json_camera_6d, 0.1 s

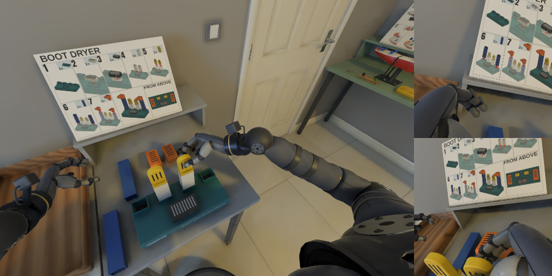R -65 67 524, -73 67 12, -49 -64 59, 15, tips 16 32 125, 21 63 126, 5 62 125, -10 40 66, -22 39 60. L -365 102 531, 48 -2 88, 73 56 -39, 62, tips 14 -8 124, 23 -86 126, 6 -86 125, -10 -40 66, -22 -39 60. Base. Camera 640, 0 -69 -73
{"right": {"position": [-0.065, 0.067, 0.524], "rotation": [-0.473, -0.368, -0.800, -0.495, -0.641, 0.587], "gripper": 0.015, "thumb": [0.016, 0.032, 0.125], "index": [0.021, 0.063, 0.126], "middle": [0.005, 0.062, 0.125], "ring": [-0.010, 0.040, 0.066], "little": [-0.022, 0.039, 0.060]}, "left": {"position": [-0.365, 0.102, 0.531], "rotation": [0.485, -0.829, -0.280, 0.732, 0.559, -0.389], "gripper": 0.062, "thumb": [0.014, -0.008, 0.124], "index": [0.023, -0.086, 0.126], "middle": [0.006, -0.086, 0.125], "ring": [-0.010, -0.040, 0.066], "little": [-0.022, -0.039, 0.060]}, "base": [0.000, 0.000, 0.000]}

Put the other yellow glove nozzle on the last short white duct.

{"right": {"position": [-0.064, 0.066, 0.523], "rotation": [-0.473, -0.368, -0.800, -0.495, -0.641, 0.587], "gripper": 0.021, "thumb": [0.016, 0.029, 0.125], "index": [0.020, 0.067, 0.126], "middle": [0.005, 0.066, 0.125], "ring": [-0.010, 0.040, 0.067], "little": [-0.021, 0.039, 0.059]}, "left": {"position": [-0.362, 0.103, 0.539], "rotation": [0.669, -0.692, -0.272, 0.600, 0.718, -0.353], "gripper": 0.064, "thumb": [0.015, -0.008, 0.124], "index": [0.023, -0.087, 0.126], "middle": [0.006, -0.086, 0.125], "ring": [-0.010, -0.040, 0.066], "little": [-0.021, -0.039, 0.060]}, "base": [0.000, 0.000, 0.000]}
